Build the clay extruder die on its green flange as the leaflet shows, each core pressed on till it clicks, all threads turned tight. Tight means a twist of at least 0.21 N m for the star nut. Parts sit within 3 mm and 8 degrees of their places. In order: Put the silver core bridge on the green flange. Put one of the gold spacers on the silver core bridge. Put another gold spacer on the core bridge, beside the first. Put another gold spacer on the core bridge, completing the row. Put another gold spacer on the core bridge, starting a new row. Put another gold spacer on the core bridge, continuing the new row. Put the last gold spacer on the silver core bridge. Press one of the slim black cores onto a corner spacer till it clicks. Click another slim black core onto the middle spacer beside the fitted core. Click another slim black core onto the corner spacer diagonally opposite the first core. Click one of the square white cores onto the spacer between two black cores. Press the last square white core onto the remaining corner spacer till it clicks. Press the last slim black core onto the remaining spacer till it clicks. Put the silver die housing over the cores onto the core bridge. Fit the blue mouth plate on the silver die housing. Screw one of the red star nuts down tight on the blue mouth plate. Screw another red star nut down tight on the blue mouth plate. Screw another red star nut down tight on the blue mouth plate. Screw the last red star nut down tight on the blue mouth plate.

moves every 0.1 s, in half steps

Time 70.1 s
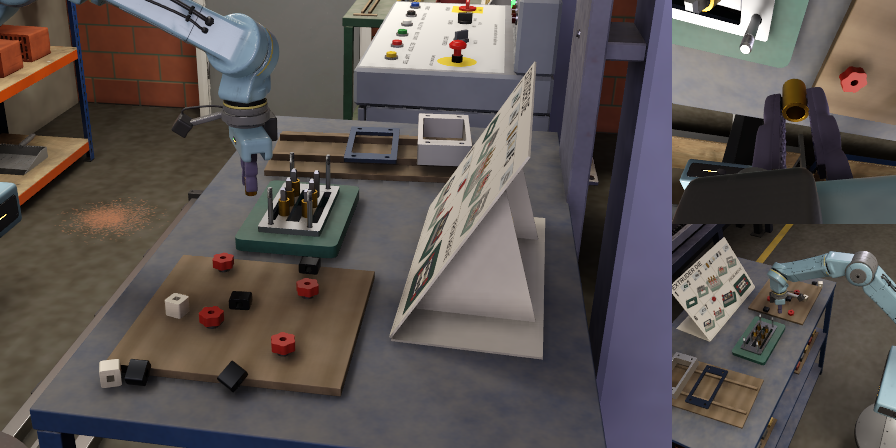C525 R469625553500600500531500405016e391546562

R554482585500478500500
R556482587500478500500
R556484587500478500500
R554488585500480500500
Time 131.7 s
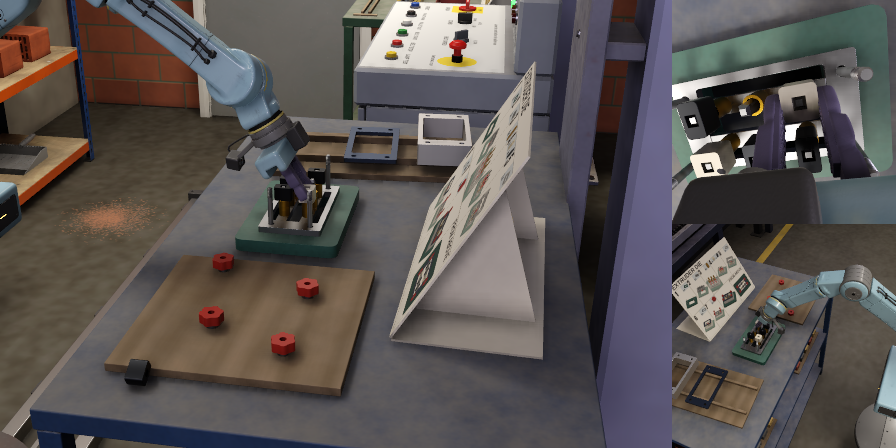C525 R490635568551586491482500402023e394548581

hold
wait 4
R500498500
hold
hold
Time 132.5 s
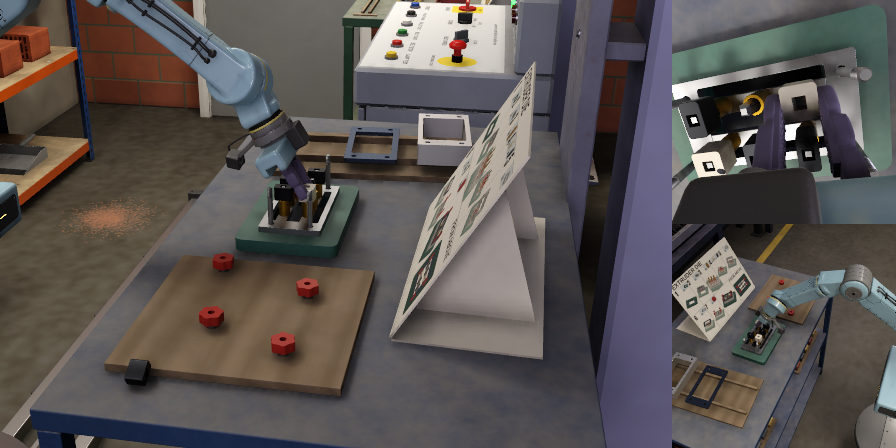C525 R490634568551586491482500402023e394548581

hold
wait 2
R500486500
R500472500
R498464500
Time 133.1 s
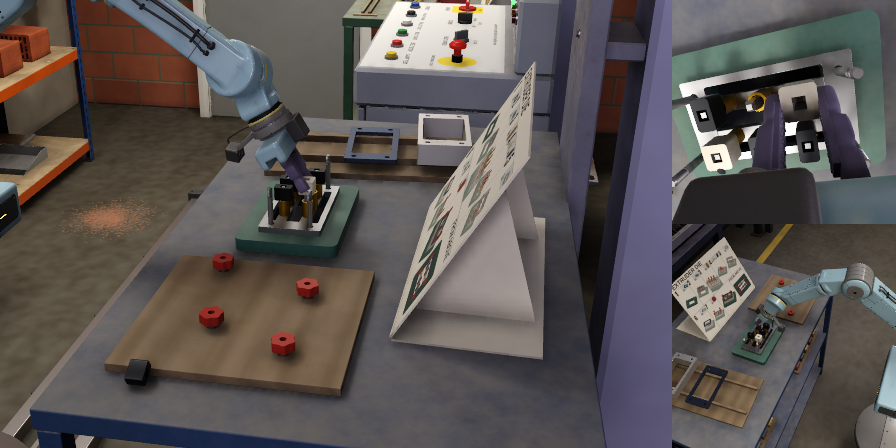C525 R490630567551586491482500402023e393547581

R500470500
R500482500
hold
hold
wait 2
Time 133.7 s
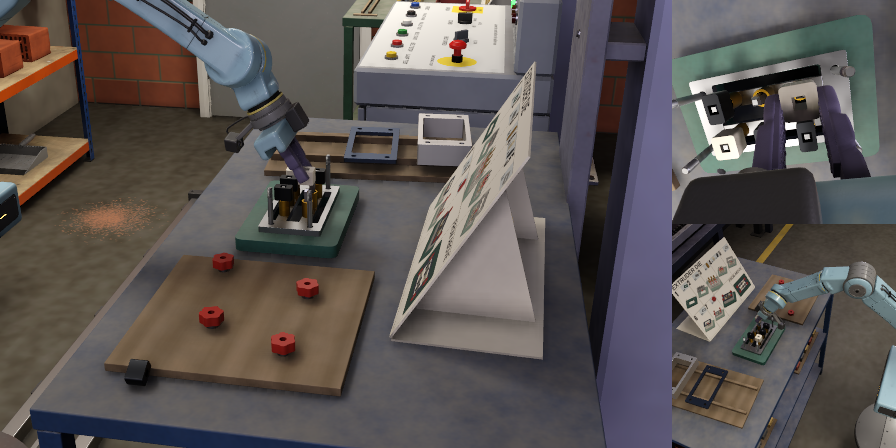C525 R490627567551586491482500402023e392545581

R500512500
R500524502
R501532502
R500532500
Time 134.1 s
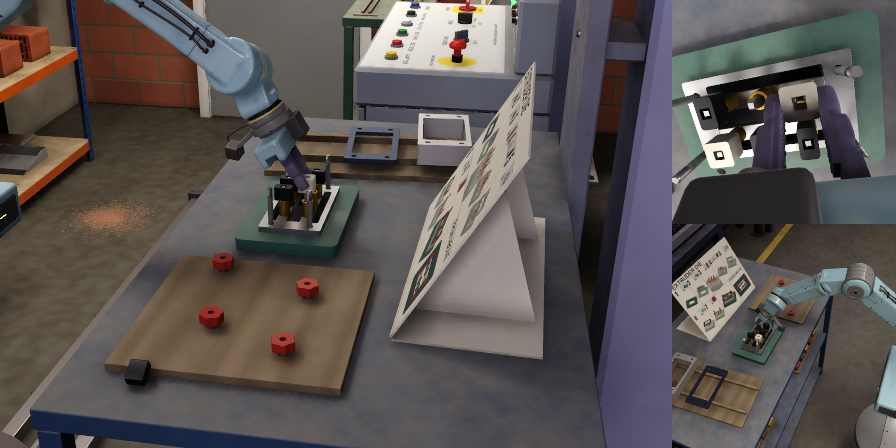C525 R490631568551586491482500402023e393547581

R500526500
R500516500
R500508500
hold
